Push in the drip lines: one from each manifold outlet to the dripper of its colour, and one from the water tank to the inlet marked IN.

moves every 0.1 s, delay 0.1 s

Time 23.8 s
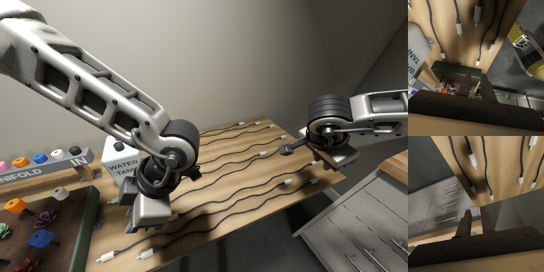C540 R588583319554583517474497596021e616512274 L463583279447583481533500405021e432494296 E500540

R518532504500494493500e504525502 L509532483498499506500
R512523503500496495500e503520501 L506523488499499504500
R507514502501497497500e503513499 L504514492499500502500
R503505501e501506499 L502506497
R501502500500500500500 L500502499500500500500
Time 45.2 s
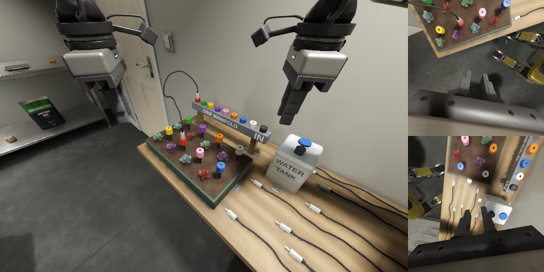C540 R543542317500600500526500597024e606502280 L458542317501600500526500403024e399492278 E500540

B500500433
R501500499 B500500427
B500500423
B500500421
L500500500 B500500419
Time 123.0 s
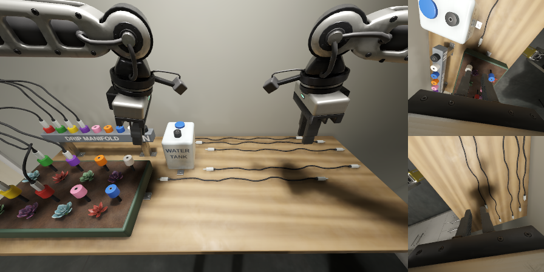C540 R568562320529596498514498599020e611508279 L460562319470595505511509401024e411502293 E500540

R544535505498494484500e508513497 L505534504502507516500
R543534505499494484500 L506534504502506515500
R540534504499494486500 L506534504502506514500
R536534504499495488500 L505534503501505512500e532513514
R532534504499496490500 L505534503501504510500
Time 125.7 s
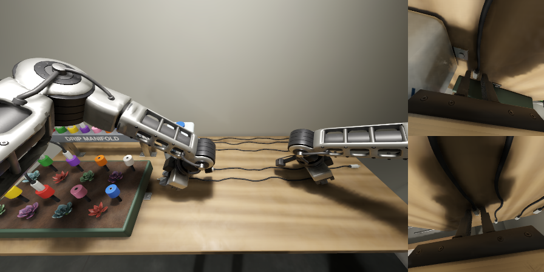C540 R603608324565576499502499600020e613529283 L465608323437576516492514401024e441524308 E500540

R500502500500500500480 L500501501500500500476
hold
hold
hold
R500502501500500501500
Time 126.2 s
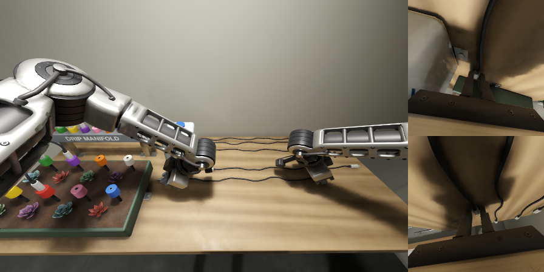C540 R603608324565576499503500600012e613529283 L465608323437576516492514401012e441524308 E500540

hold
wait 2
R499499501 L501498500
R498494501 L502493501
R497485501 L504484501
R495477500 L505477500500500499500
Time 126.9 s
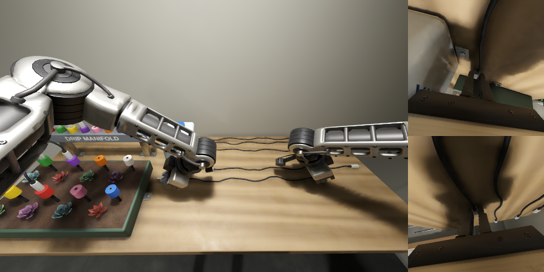C540 R602605324564576499503500600012e613527282 L466604323437576516491514401012e441522308 E500540

R491473500500500503500 L505472500500499497500
R488471499501501506500 L503471500500498494500
R484470498501502510500 L500471499500498490500
R481472498502503513500 L496471498500497486500
R478473498502503516500 L494472498500497483500
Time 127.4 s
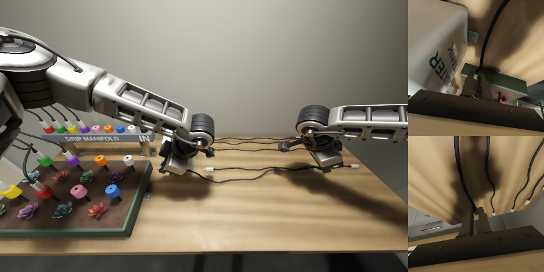C540 R596591323555583499504498600012e615523278 L467591322445582515495515401012e435515306 E500540

R477473497502503518500 L494473498499497482500
R475473497503503518500 L495474498499497482500
R473473498503503518500 L496474497500497482500
R470473497502503518500 L496474497500497482500
R468474497502503518500e502492493 L497474497500497482500
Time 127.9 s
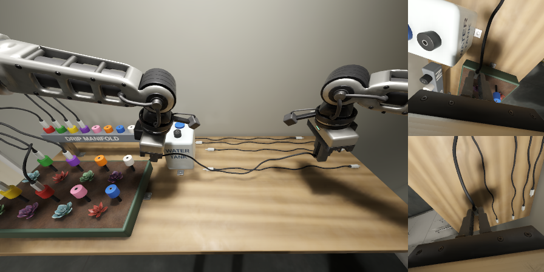C540 R583577322526597501511496599012e620520271 L464576321475596513505515401012e412508296 E500540

R466474497503503518500 L498474498499497482500e468500477
R465474497503503518500 L498474498499496482500e470500476
R465473497502503519500 L498473498500496482500
R466473497502503519500 L498473497500497482500
R466473498503503518500 L498473497500497482500
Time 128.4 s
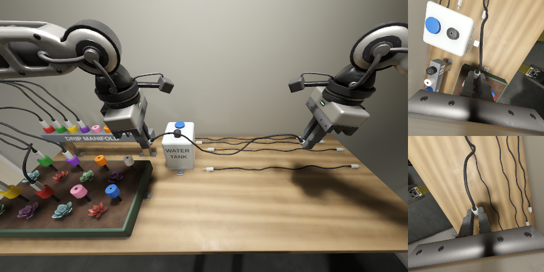C540 R562561320489599506518497598012e621516268 L463561319511599512517510402012e392509281 E500540

R466473498503503518500 L497473498500497482500
R466472497502503518500 L498472498499497482500
R466472497502503518500 L498472498499497482500
R469474498503502517500 L498475498500497483500
R473478498502502515500 L498478498500498485500
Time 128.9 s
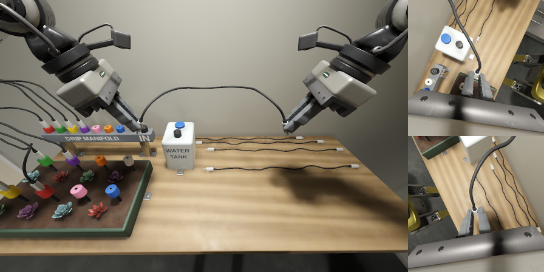C540 R546547319461592511524499597012e621515267 L462547318539591513524504403012e384513272 E500540

R481484498501502511500 L499484499500499490500
R488490499501501506500 L499490500500499494500
R495495500501500503500 L500495500
Re500497498
L500500500
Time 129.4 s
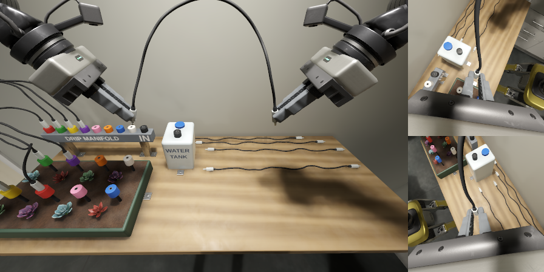C540 R539541318449585514526500597012e621515267 L461541318551585514526500404012e380516267 E500540

hold
hold
hold
hold
B500500502
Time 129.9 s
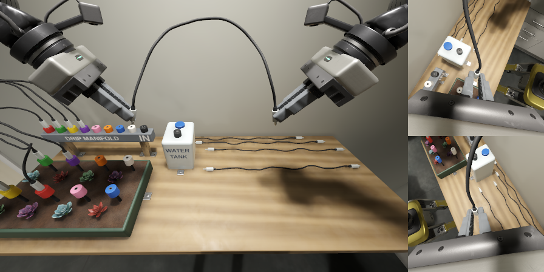C540 R539541318449585514526500597012e621515267 L461541318551585514526500404012e380516267 E500540

B500500509
B500500521
R499500500 B500500535
L499500500 B500500548
B500500558
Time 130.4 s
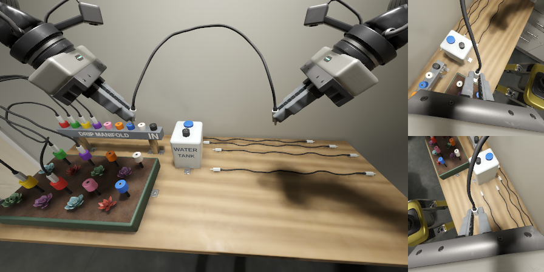C540 R539541318449585514526500597012e621515265 L461541318551585514526500404012e381516269 E500540

R499500500 L499500499 B500500566
B500500572
L499500500 B500500575
B500500576
R500500500 L500500500 B500500574
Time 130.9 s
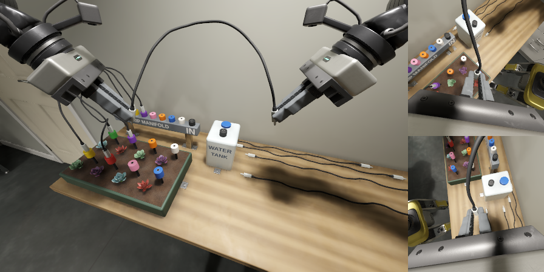C540 R538541318449585514526500597012e622514264 L461541318551585514526500404012e381516270 E500540

B500500570
B500500562
B500500553
L501500500 B500500542
R501500500 B500500529
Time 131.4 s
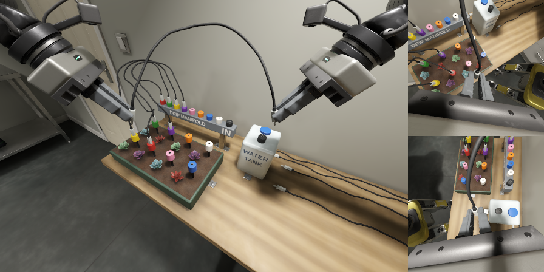C540 R538541318449585514526500597012e621514267 L461541318551585514526500404012e380516266 E500540

B500500516
R502500500 L502500501
hold
hold
hold
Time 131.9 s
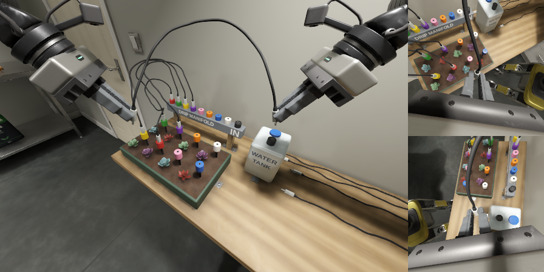C540 R539541318449585514526500597012e621515267 L461541318551585514526500404012e380516267 E500540

hold
R497501505500501501500 L501502501500500499500
R493503512501503502500 L502505501501499498500
R485506524502507503500 L503509503501498496500
R479509534503510505500 L504513504502497495500
R475511543504512506500 L505517505502496493500
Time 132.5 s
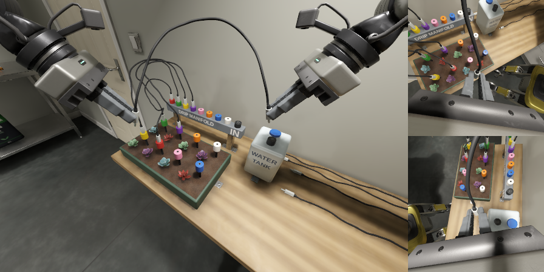C540 R534543325447583519533499595012e617514272 L462543319554583516528500404012e379518266 E500540

R473512547505513507500 L506518505503496492500
R471512548505513507500e478497527 L507518505503496492500
R471512548504513507500e476497527 L506518506503495493500
R472511548505513507500e474499527 L506518506503495493500
R473512547505513507500e473501526 L506519505503496492500
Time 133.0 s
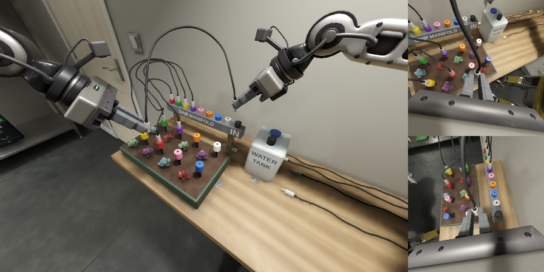C540 R521549347444575535551498586012e608513284 L465552321562575524535501406012e377523263 E500540

R474516544504512507500e472502524 L505521505502497493500
R476518541504511506500e472506523 L504523504502497494500
R480519535503508504500e475508519 L504524504502497496500
R484519528502506503500 L504523503501498497500
R490515519502504502500 L503517502501499498500
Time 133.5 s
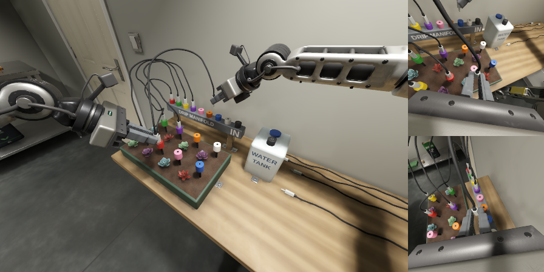C540 R507558371445566551568500573012e592517298 L468565324568566531541500409012e375529261 E500540

R494509512501503501500 L501510501
R498503505501502501500 L500504500500499499500
R499501501
L500500500500500500500
hold
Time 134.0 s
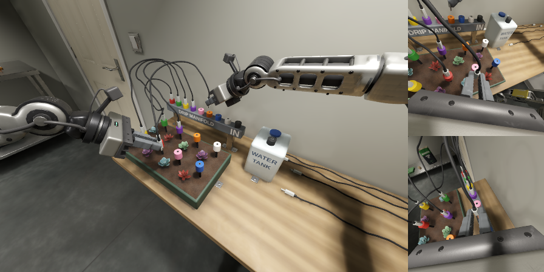C540 R505562375446564555571500571012e589518300 L469569324569564533543500410012e375530260 E500540

hold
hold
hold
R498501503 L504502502
R495504507 L508505504
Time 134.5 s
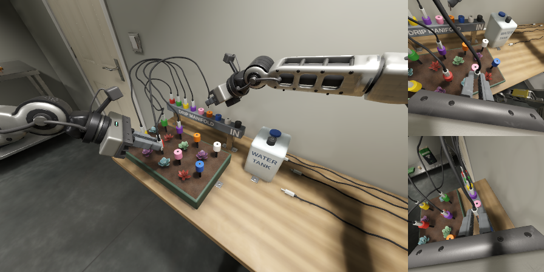C540 R504562376446564554571500571012e589518300 L469569325569564532542500409012e375530261 E500540

R490508511 L513508506
R487509514499500500500 L517510508
R487508514 L518509508
R489506513 L515507507
R492504509 L511503505
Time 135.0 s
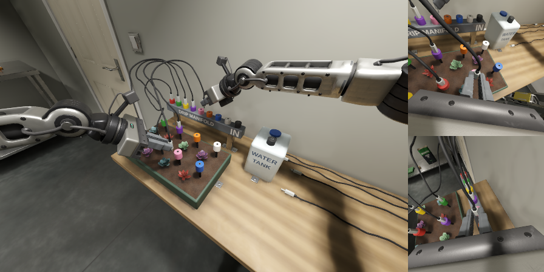C540 R499565381446565554571500571012e582521303 L476573328569564532542500409012e379530269 E500540

R494502505 L507501503
Le502497503
L501501500
R500501500 L500502500
R500504500 L500504500
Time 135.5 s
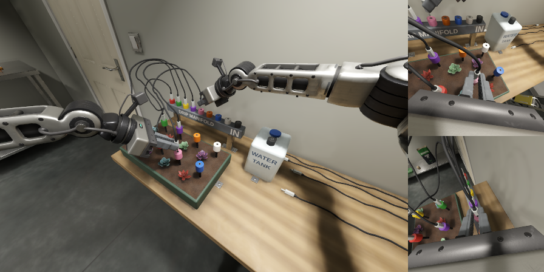C540 R497567384446565554571500571012e578523305 L479574329569564532542500409012e381530273 E500540

R500508500 L499507500
R501510500 L500510500500500501500
R501510500499500499500 L500510500
R501511500 L500511500499500502500
R500510500
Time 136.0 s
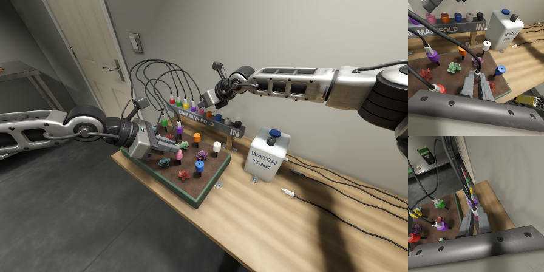C540 R497569384446565554571500571012e578524305 L479577330569564533543501410012e381531273 E500540

hold
hold
hold
R501513500497500498500 L499511500
R501517500 L499514500498501502500
R501520499497500497500 L499516500497500503500
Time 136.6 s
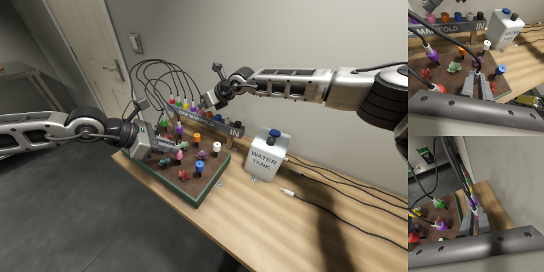C540 R497570384446565554571500571012e578525306 L479577330569564534542502409012e381531273 E500540

R502523499496500496500 L498518500
R502527499 L498520500496500504500
R502528498494500496500 L498522500
R502527498 L498520500
hold
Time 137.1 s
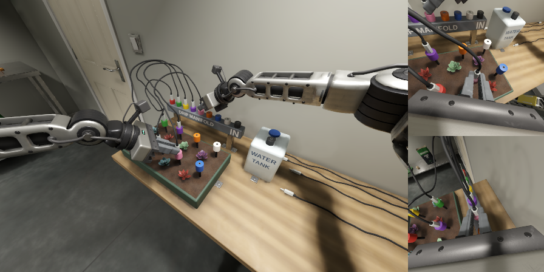C539 R497571385446564555571499571012e578526307 L479579331569563534542502409012e381532274 E500540

hold
R502522499495499496500 L498516500
R501517499496499497500 L498512500496500503500
R501512499 L499509500497500502500
R501507500497500498500 L499505501
R500502500499500499500 L500501501498500501500
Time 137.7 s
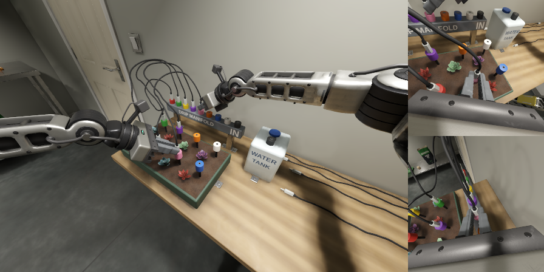C540 R497571384446564554570500571012e578525306 L479578330570563533542501409012e381532273 E500540

R500498500500500500500 L500498501499500500500
R500497500
hold
hold
R500497500500500500512 L500497501500500500512
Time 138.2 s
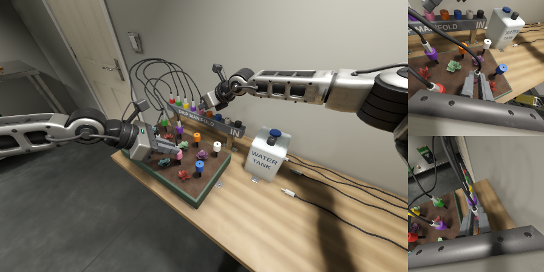C540 R497571384446565554570500571012e579525305 L479578329570564532542500409012e381532273 E500540

hold
hold
L500502499
R501501499 L498501499
R503498497 L496498497
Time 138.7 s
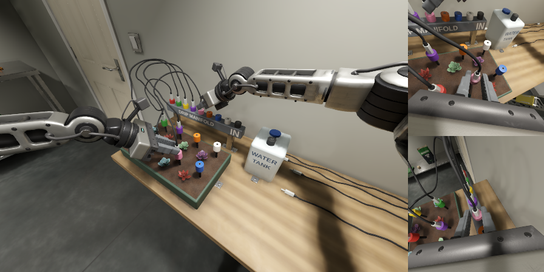C540 R497570384446565554570500571024e579525305 L479578330570564532542500409024e381532273 E500540

R507493493 L492492495
R511488488 L487487493
R516481484500500499500 L482481492500500501500
R519475479498498497500 L480475490499501503500
R521470474497496494500 L479470490498502506500
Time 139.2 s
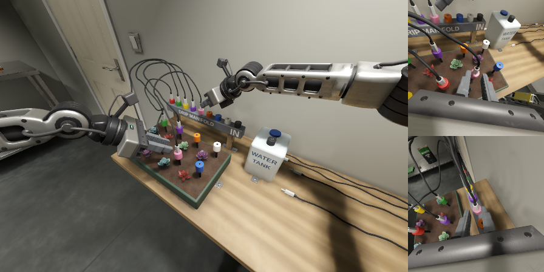C540 R502563378446565553570500571024e587519301 L472571326569565532542500409024e377530264 E500540

R523467470495495492500e520476483 L480466490497502509500e497484490
R524469467494493490500 L482466491496502511500
R524474465493492489500 L485470492495502512500
R524482463492491487500 L489477494495503514500
R524489462491491486500 L493484495494503515500
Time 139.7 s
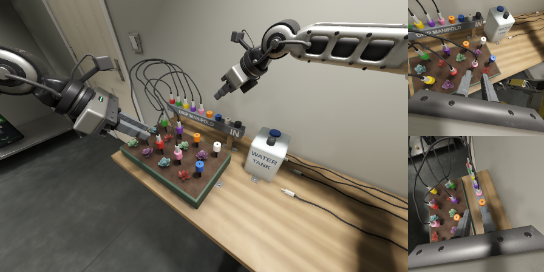C540 R515548361453578541561496579024e597509292 L463554322557578525538501408024e377522263 E500540

R524494461491490485500 L496490496494503516500
R523496461491490485500 L497491497494503516500
R524496461491490485500 L496491497494503516500
R524496461490490485500e505487489 L496491497495503516500
R524496461490490485500 L496491496495503516500
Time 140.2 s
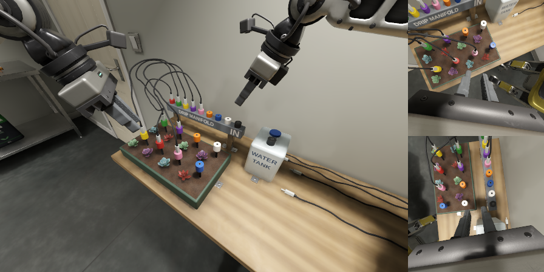C540 R528544340471593521545494589024e601503286 L460548319533594513532502405024e385512274 E500540

R524496461491490485500 L496491496494503516500
R524496463491491485500 L496491497494503515500
R522496466492492486500 L497491497495503514500
R517497472493493489500 L497493498496502511500
R512497481495495492500 L498496499497501508500e511489504
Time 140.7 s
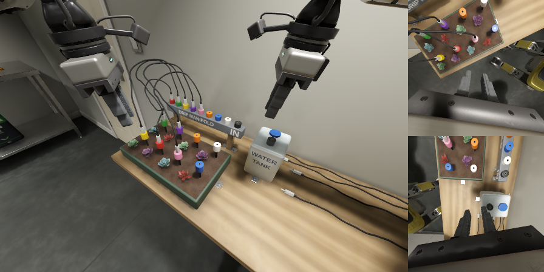C540 R540542321494600504529498596024e604499281 L458543318506600502527501404024e395504281 E500540

R507498490497497496500 L499498499498501504500
hold
hold
hold
hold
B500500495
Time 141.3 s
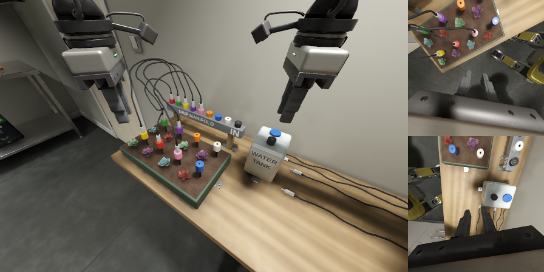C540 R543541317499600500525500597024e604499280 L458542317501600500526499403024e396501282 E500540

B500500486
B500500475
B500500465
B500500456
R501500499 L501500501 B500500448
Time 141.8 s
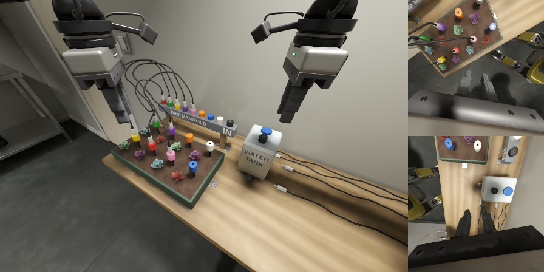C540 R543541318499600500526500597024e605499279 L458542317501600500526499403024e398502283 E500540

B500500441
B500500434
B500500428
B500500424
B500500421
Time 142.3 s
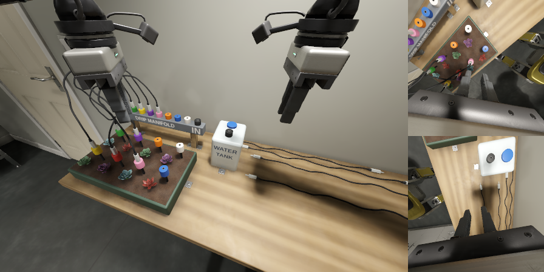C540 R543541317499600500526500597024e606499277 L458542317501600500526499403024e398501285 E500540

B500500419
B500500418
B500500419
B500500421
B500500425
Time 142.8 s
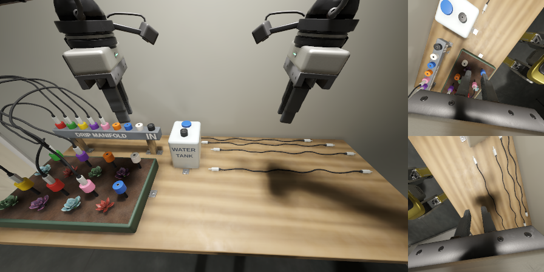C540 R543541317499600500526500597024e604499280 L458542317501600500526499403024e397501282 E500540

R500500500 B500500429
B500500435
B500500442
B500500449
B500500458
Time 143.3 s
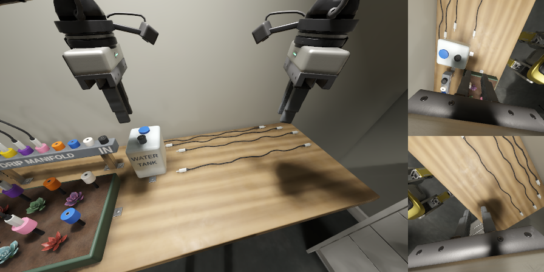C540 R543541317499600500526500597024e605499278 L458542317501600500526499403024e398501284 E500540

B500500467
R499500500 L499500500 B500500477
B500500487
R499500501 L499500499
hold
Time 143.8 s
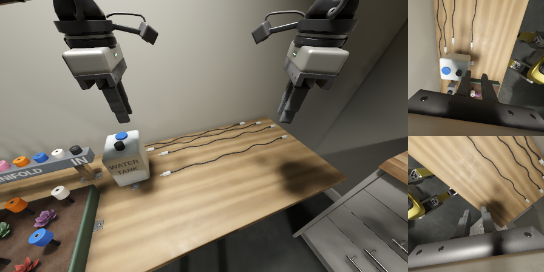C540 R543541317499600500526500597024e604499280 L458542317501600500526499403024e396502282 E500540

hold
hold
hold
R504504504500499498496 L500504501500500501497
R509508510500497496500 L501508502499500503500
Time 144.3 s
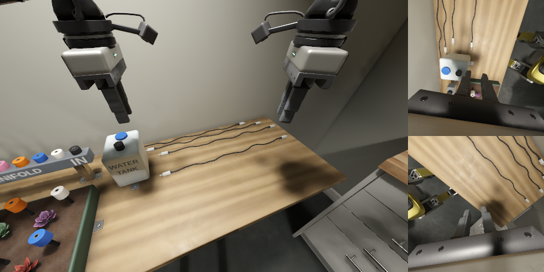C540 R543541318499600500525500597024e604499281 L458542317501600500526500403023e396502282 E500540

R516516520501494493500 L503516503498499507500
R523522528501491491500 L504522505497498510500
R529527534501489488500 L504527506496498512500
R532530537501488486500 L505529507496499512500
R533531538501488486500 L505531507496499513500
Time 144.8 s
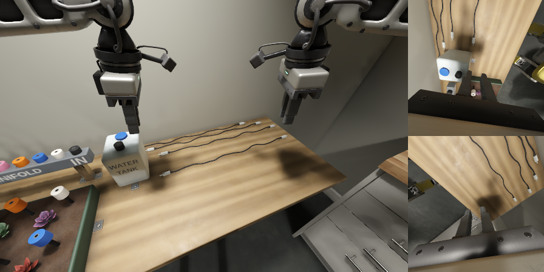C540 R556554333518598503508496600020e602504286 L460554320483598494528499404021e405503290 E500540

R533530539501487486500e492510512 L505530507496498513500
R533530539502487486500e490508512 L505529506496498513500
R532529539502488486500 L505529506496498513500e530506517
R532529540502488486500 L505530506496498513500e534501514
R532530540502487486500 L505529507497499512500e535503513
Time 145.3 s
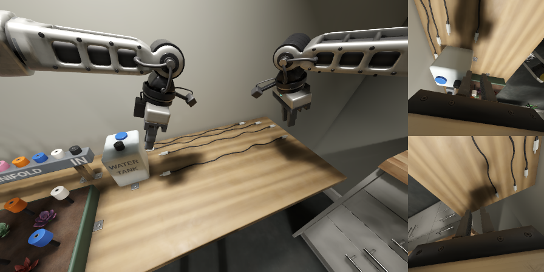C540 R573570354541591511485495599020e596510293 L462570323460590485532499405021e422505299 E500540

R531530538501488487500 L505529507497499512500e533512514
R529530536501489488500 L505530506497499511500e530517513
R525531534502491490500 L505531506497499509500
R523531530502492492500 L504531505498499507500
R520529526501493494500 L504529504498499506500
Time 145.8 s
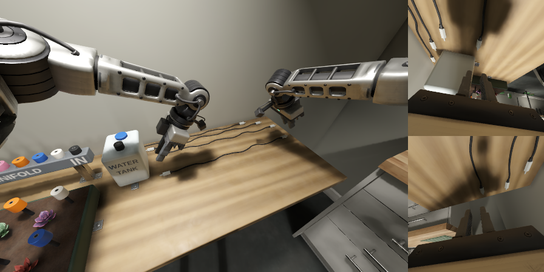C540 R588586372556580521466499594020e589520300 L465586327444580479534499406021e437514306 E500540

R516527522501495495500 L504526503499499505500
R511520516501497496500 L502519503499500504500
R507512510501497497500 L501512502
R503505505 L501506501
L500502500
